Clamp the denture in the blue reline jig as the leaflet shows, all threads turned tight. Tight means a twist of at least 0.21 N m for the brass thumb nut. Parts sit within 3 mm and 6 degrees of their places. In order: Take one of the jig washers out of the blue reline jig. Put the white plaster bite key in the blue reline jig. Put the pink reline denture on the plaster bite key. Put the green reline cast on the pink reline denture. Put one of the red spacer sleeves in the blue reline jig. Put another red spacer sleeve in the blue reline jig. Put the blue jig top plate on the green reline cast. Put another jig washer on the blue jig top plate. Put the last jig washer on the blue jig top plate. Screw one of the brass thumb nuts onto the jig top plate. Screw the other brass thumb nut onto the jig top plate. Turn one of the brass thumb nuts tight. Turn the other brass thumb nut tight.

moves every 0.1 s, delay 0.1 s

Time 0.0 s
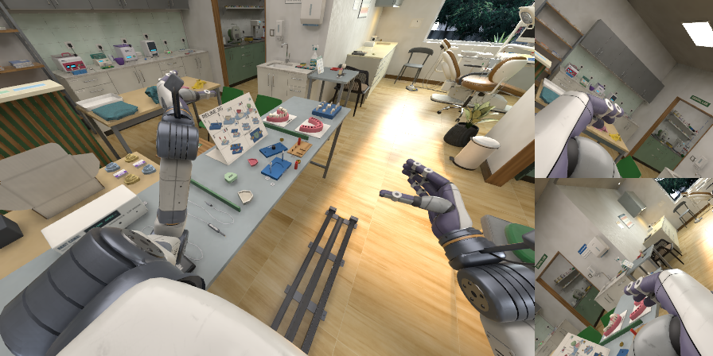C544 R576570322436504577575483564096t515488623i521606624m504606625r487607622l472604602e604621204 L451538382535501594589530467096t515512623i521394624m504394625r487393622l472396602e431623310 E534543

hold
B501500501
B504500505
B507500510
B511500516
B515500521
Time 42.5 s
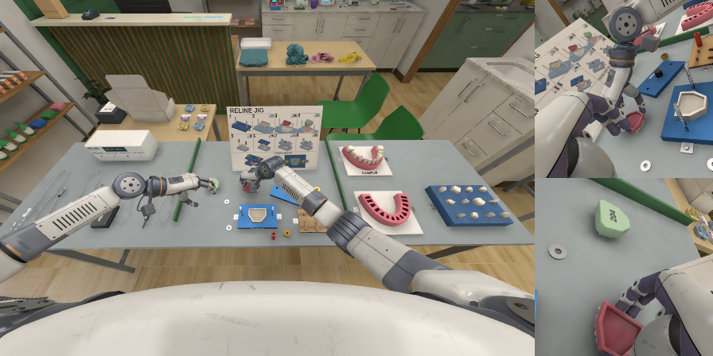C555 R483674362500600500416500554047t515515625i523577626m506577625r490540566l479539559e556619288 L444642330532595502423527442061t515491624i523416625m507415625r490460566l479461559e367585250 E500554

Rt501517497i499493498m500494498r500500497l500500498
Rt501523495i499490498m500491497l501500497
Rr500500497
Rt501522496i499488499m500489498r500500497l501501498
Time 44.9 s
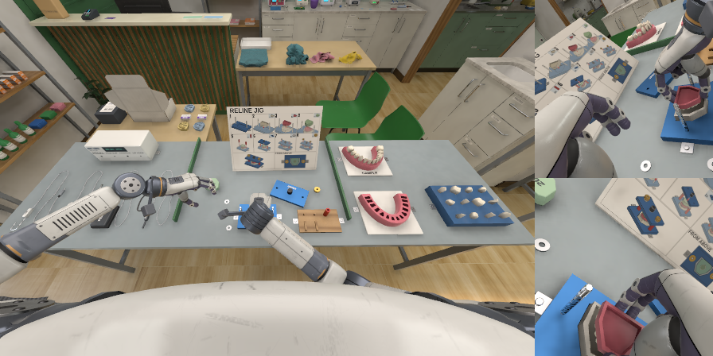C555 R491665326500600500502500600044t515516624i524575625m506575625r490543556l478542551e557635253 L444642330532595502423527442061t515491624i523416625m507415625r490460566l479461559e367585250 E500554

R500502500
R500504500
R501506500
R500506500
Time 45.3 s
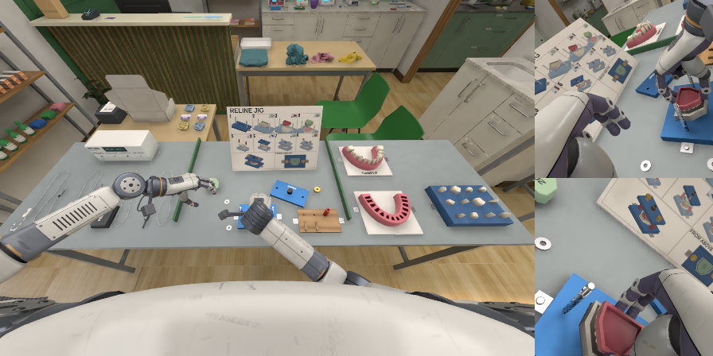C555 R491666326500600500502500600044t515516624i524575625m506575625r490543556l478542551e557635253 L444642330532595502423527442061t515491624i523416625m507415625r490460566l479461559e367585250 E500554

R500505500
R500504500
hold
R500501500
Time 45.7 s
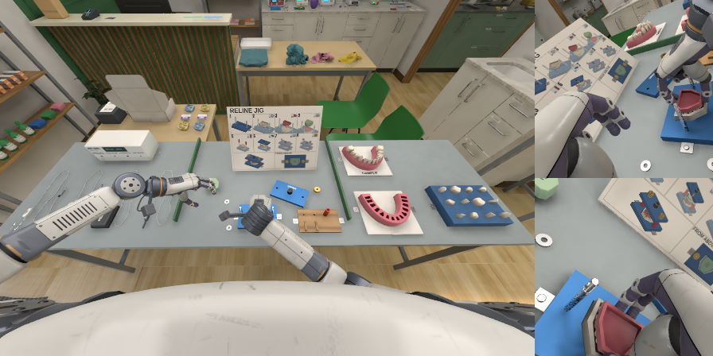C555 R491668326500600500502500600044t515516624i524575625m506575625r490543556l478542551e557635253 L444642330532595502423527442061t515491624i523416625m507415625r490460566l479461559e367585250 E500554

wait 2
R500500500t501512498i499495499m500495498 L499503505501496501500t500503500i500496500m500496500
Rt501500500i500499500m500499500 L498507511501491502500
R500499500t500498500i500502500m500502500 L498512519502485503500t500503500m500497500
R500498500t500496500i500504500m500504500 L497516525503480504500
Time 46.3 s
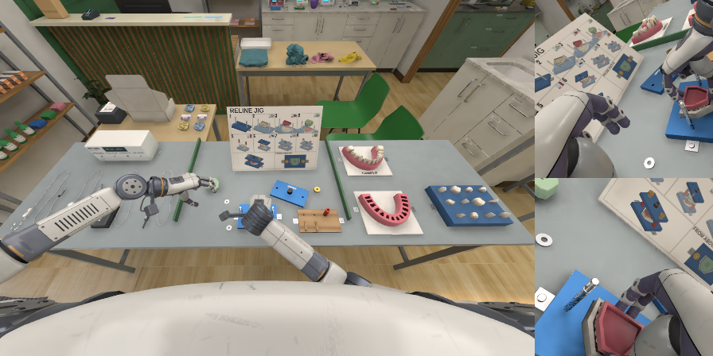C555 R491668326500600500502500600045t516516624i524576625m506576625r490543556l478542551e557635253 L444644333531595504426527438066t515493624i523413625m507412625r490460566l479461559e367585251 E500554

R500493500t500494500i500507500m500507500r500499502l500499501 L497517528504478504500e512523502
R500487500t500496500r500496503l501497503 L497517529504478505500e523542495
R502479500t500498500i500503500m500503500r500499505l501498505 L496519531504476505500e536558490
R506467500501499500500r500499503l500499503 L494522535504472506500e550566490
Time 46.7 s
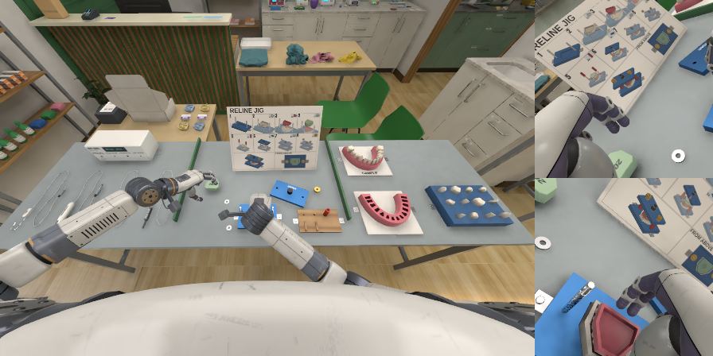C555 R491666326500600500502500600056t516511624i524581625m506581625r490542557l478541552e557635253 L443650343524596515443526422068t515494624i523412625m507412625r490460566l479461559e373595251 E500554

R515462500503498500500t500501500r500501505l500500502 L494522536504471506500e558562495
R528467499505497499500l500500502 L494521533504472506500
R541479498506496498500t500511500i500489500m500489500r500499505l501500504 L496517526503477505500
R550493498508495498500t500512500i500488500m500488500r500499503e555495487 L497512518502484504500
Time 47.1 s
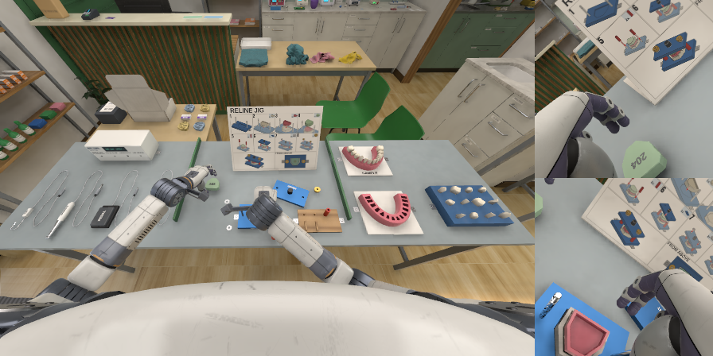C555 R498651326501600505499495600057t515510624i524583625m506583625r490541563l478539556e562634254 L440659359507596528478528407068t515494624i523412625m507412625r490460566l479461559e395619249 E500554

R555503497509494498500t499511500i500488500m500488500e565490480 L498507511502491503500
R556507497509494498500t500503500m500495500e567485475
R556508497510494498500t500503500m500497500e566478473
R556508498510494498500t500501500
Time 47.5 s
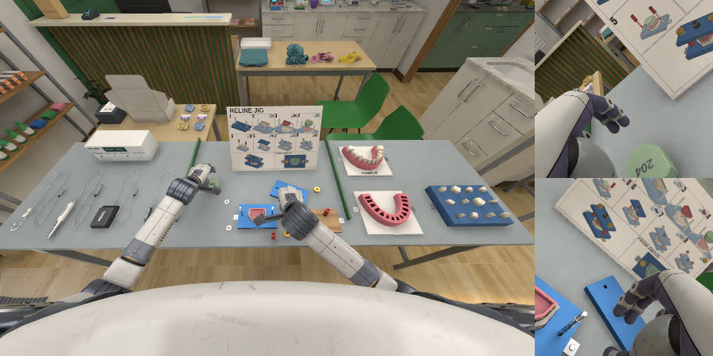C555 R520650325503599517491483598032t515522625i524569626m506569625r490540566l479539559e586631247 L439662365499595530492530405068t515494624i523412625m507412625r490460566l479461559e405626250 E500554

R557509498510494498500t500508499i499496499m500495499r500500499l500500499
R557509498510494498500t500503500i500499500m500499500r500500499l500500501
R554508498509494498500t500501500i500501500m500501500r499500500l500500501
R549507498508495498500t500498500r500500501e539459479
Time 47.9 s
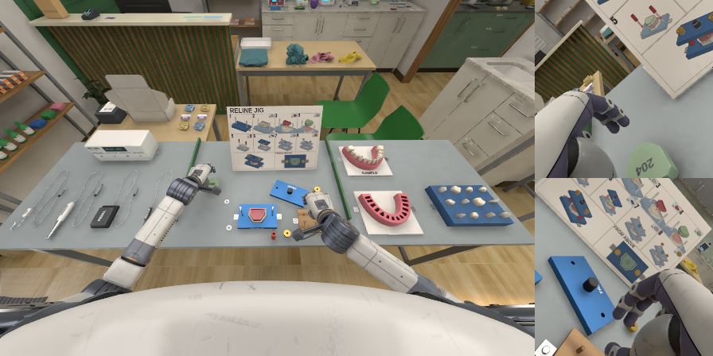C555 R544654325504595532482470593024t515527624i523566625m506566625r490540566l479539559e612616234 L439662364499595530491530405068t515494624i523412625m507412625r490460566l479461559e405626250 E500554

R540506498507496498500e528466483
R529505499505497498500
R517503499503498499500
hold
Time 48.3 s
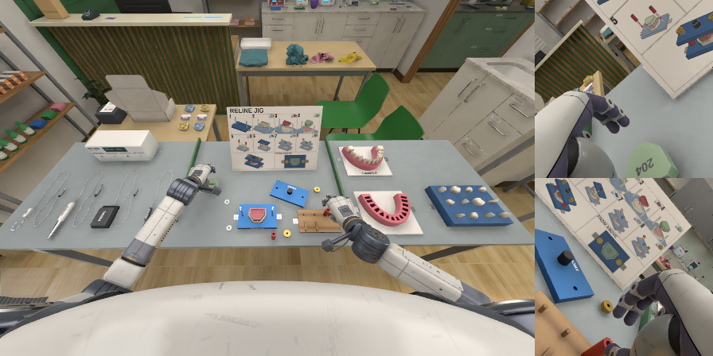C555 R560656324504591540475462589028t515526624i524568625m506568625r490540566l479539560e624603227 L439663364499595530491530405068t515494624i523412625m507412625r490460566l479461559e405626250 E500554

hold
hold
hold
R500500500 L500502502496499500500
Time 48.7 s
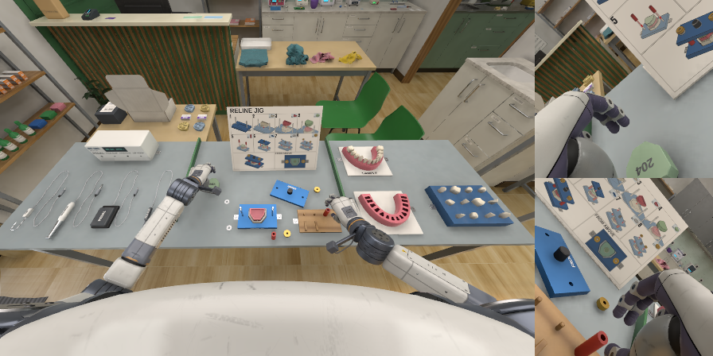C555 R563656324504591542474460588028t515525624i524568625m506568625r490540566l479539560e625601226 L439663364499595530491530405068t515494624i523412625m507412625r490460566l479461559e406626250 E500554

L500505503492499499500
L500508506487500499500
L499511507483500499500
L499514507483500499500
